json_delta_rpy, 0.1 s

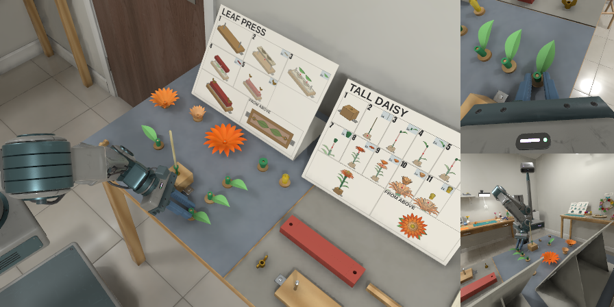R 483 -278 825, 44 -59 -68, -81 -59 -1, 21. Camera 174 -798 1793, 41 47 -78, 76 -65 0

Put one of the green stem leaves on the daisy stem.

{"arm": {"grip": 0.09}}
